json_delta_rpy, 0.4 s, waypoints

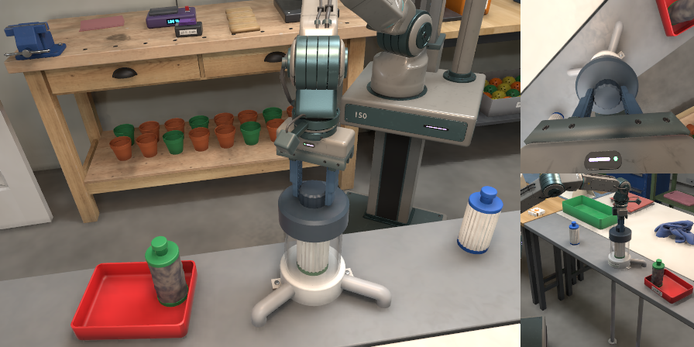R 701 0 217, 0 -1 -100, 0 -100 1, 47. Camera 1222 202 650, -71 -41 -57, -46 89 -6

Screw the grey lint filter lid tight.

{"arm": {"position": {"x": 0.2, "y": 0.0, "z": -0.1}, "rotation": {"roll": -0.2, "pitch": -0.4, "yaw": -41.5}, "grip": 0.34}}
